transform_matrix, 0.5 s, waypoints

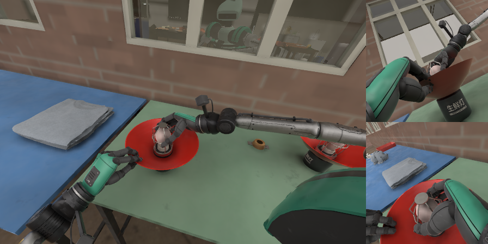R 497 -207 149, 15 78 -61, 98 -18 0, 63, tips 15 3 125, 21 79 125, 4 84 125, -13 82 122, -27 81 110. L 460 -106 116, 29 -88 -38, -21 33 -92, 0, tips 15 -42 123, 24 -51 125, 6 -54 124, -10 -43 56, -22 -42 51. Base. Head -32 28. Camera 153 -48 489, 66 -46 -59, -52 -85 9
right matrix: 0.107 0.983 0.146 0.497 0.603 -0.182 0.777 -0.207 0.790 0.005 -0.613 0.149; gripper: 0.063; thumb: 0.015 0.003 0.125; index: 0.021 0.079 0.125; middle: 0.004 0.084 0.125; ring: -0.013 0.082 0.122; little: -0.027 0.081 0.110
left matrix: -0.936 -0.207 0.285 0.460 -0.341 0.331 -0.880 -0.106 0.088 -0.921 -0.380 0.116; gripper: 0.000; thumb: 0.015 -0.042 0.123; index: 0.024 -0.051 0.125; middle: 0.006 -0.054 0.124; ring: -0.010 -0.043 0.056; little: -0.022 -0.042 0.051
base: 0.000 0.000 0.000
head: -0.553 0.494

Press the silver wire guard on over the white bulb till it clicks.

right matrix: 0.109 0.983 0.146 0.497 0.604 -0.182 0.776 -0.207 0.790 0.004 -0.613 0.144; gripper: 0.047; thumb: 0.017 0.048 0.117; index: 0.021 0.058 0.121; middle: 0.003 0.072 0.122; ring: -0.011 0.073 0.120; little: -0.027 0.082 0.110
left matrix: -0.936 -0.205 0.287 0.460 -0.342 0.326 -0.881 -0.106 0.087 -0.923 -0.375 0.116; thumb: 0.023 -0.079 0.101; index: 0.016 -0.025 0.110; middle: 0.004 -0.031 0.108; ring: -0.010 -0.043 0.055
head: -0.552 0.494
